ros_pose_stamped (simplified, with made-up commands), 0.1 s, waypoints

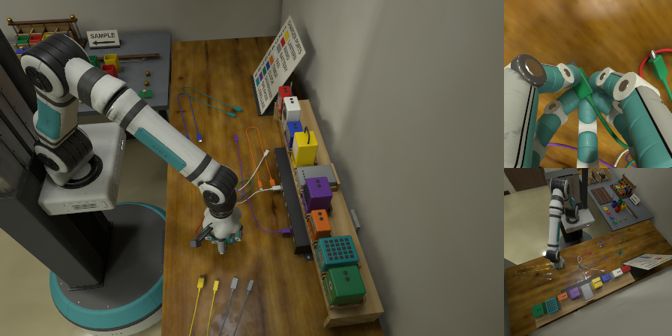R 494 -271 46, -1 -3 -100, 16 99 -3, 14, tips 0 -24 146, 14 -4 149, 6 8 146, -6 8 146, -14 -4 149. Base. Camera 509 -710 906, 9 62 -78, 99 -13 1
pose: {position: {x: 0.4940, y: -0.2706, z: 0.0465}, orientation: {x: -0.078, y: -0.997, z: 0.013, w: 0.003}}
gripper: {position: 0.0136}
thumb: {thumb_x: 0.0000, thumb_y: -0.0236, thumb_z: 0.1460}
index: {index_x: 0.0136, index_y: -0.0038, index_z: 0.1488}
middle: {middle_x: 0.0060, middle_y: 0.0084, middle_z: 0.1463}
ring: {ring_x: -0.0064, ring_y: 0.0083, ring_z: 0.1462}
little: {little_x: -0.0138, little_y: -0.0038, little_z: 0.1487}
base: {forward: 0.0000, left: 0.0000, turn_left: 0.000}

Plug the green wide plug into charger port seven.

pose: {position: {x: 0.4941, y: -0.2706, z: 0.0471}, orientation: {x: -0.078, y: -0.997, z: 0.008, w: -0.001}}
gripper: {position: 0.0004}
thumb: {thumb_x: 0.0000, thumb_y: -0.0158, thumb_z: 0.1431}
index: {index_x: -0.0042, index_y: 0.0010, index_z: 0.1387}
middle: {middle_x: -0.0018, middle_y: -0.0024, middle_z: 0.1395}
ring: {ring_x: 0.0014, ring_y: -0.0016, ring_z: 0.1391}
little: {little_x: 0.0038, little_y: 0.0010, little_z: 0.1388}
base: {forward: 0.0000, left: 0.0001, turn_left: 0.000}
